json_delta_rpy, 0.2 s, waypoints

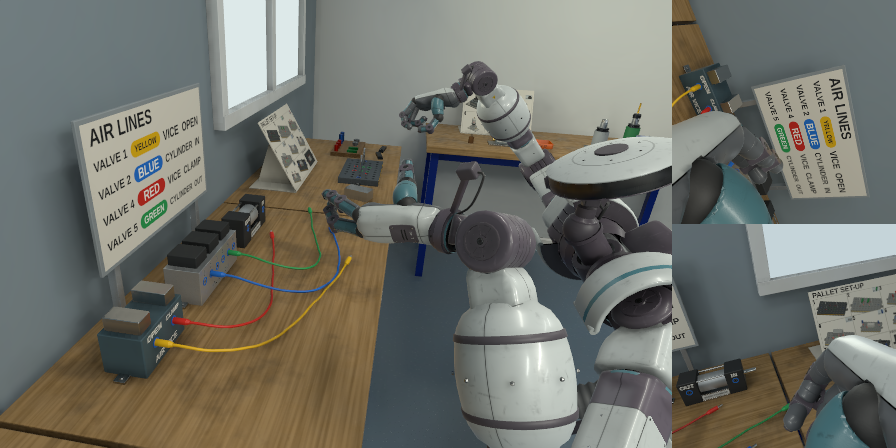R 554 -473 332, 32 52 -79, 86 -52 1, 8, tips 24 38 133, 26 78 135, 9 55 93. L 640 219 393, 34 -93 16, -87 -24 43, 119, tips 21 14 152, 30 -130 154, 6 -130 154. Base. Camera 598 971 657, 11 -90 -41, -99 -15 5

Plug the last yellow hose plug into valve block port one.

{"right": {"position": {"x": 0.0, "y": 0.3, "z": -0.1}, "thumb": {"thumb_x": 0.0, "thumb_y": -0.2, "thumb_z": 0.0}, "index": {"index_x": -0.3, "index_y": -0.1, "index_z": -0.1}, "middle": {"middle_x": -0.7, "middle_y": 0.2, "middle_z": 0.1}}, "left": {"position": {"x": -0.1, "y": 0.3, "z": 0.0}}, "base": {"forward": 8.9, "left": -30.2, "turn_left": -2.7}}
